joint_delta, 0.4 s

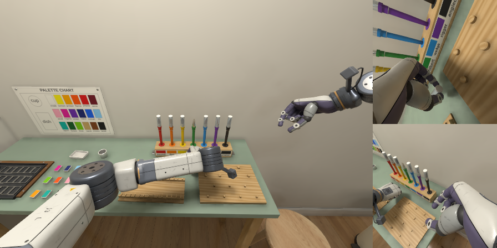R joints 72 60 -46 76 108 -83 12, 585 -333 262, -25 57 -79, 95 31 -8, 13, tips 15 27 125, 15 67 126, 6 43 74, -10 40 66, -21 39 59. L joints 70 5 -85 82 22 -94 51, 612 -15 30, 14 47 -87, -97 24 -3, 6, tips 15 -31 124, 16 -59 126, 7 -44 71, -10 -40 63, -21 -39 57. Torso joints 625. Base. Camera 139 1 557, 84 1 -55, 1 -100 0

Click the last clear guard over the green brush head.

R500500500500500500500501t500500500i500500500m500500500r500500500l500500500 L502521548556467462632494t501494499i501505499m500500496r500500498l500499498 B500500500
